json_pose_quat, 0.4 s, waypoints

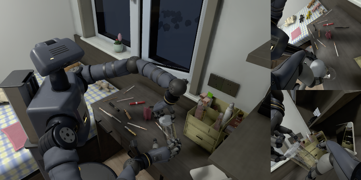R 512 -114 170, 48 84 -26, 87 -40 29, 96, tips 15 -12 123, 21 104 125, 4 106 125, -12 107 122, -28 102 103. L 518 -43 248, 23 -19 -95, 70 -65 30, 60, tips 15 -9 124, 24 -84 125, 5 -84 125, -10 -43 56, -22 -42 51. Base. Camera 302 -675 880, 8 81 -57, 99 -10 0
{"right": {"position": [0.512, -0.114, 0.170], "rotation": [0.221, -0.616, -0.499, -0.568], "gripper": 0.096, "thumb": [0.015, -0.012, 0.123], "index": [0.021, 0.104, 0.125], "middle": [0.004, 0.106, 0.125], "ring": [-0.012, 0.107, 0.122], "little": [-0.028, 0.102, 0.103]}, "left": {"position": [0.518, -0.043, 0.248], "rotation": [0.134, 0.906, 0.396, 0.070], "gripper": 0.060, "thumb": [0.015, -0.009, 0.124], "index": [0.024, -0.084, 0.125], "middle": [0.005, -0.084, 0.125], "ring": [-0.010, -0.043, 0.056], "little": [-0.022, -0.042, 0.051]}, "base": [0.000, 0.000, 0.000]}

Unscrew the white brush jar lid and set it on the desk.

{"right": {"rotation": [0.222, -0.615, -0.497, -0.570], "index": [0.021, 0.105, 0.124], "ring": [-0.012, 0.107, 0.121], "little": [-0.028, 0.104, 0.102]}, "left": {"position": [0.518, -0.047, 0.239], "rotation": [0.142, 0.921, 0.356, 0.064], "gripper": 0.046, "thumb": [0.020, -0.063, 0.106], "index": [0.021, -0.053, 0.118], "middle": [0.006, -0.056, 0.117]}}
